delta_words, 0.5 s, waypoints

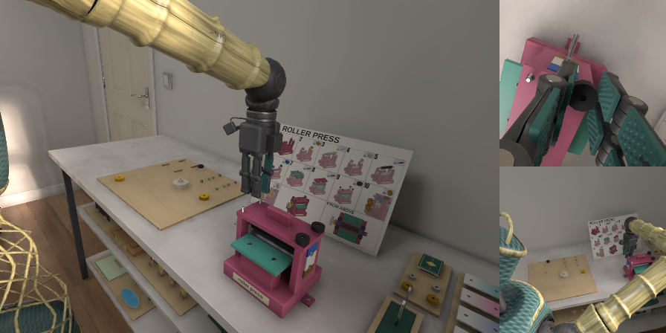R 31 251 554, 0 100 0, 61 0 79, 22. Base. Camera 442, 2 35 94, 100 -7 0

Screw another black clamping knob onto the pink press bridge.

R right 14 down 2 near 4 close 13 B500500500
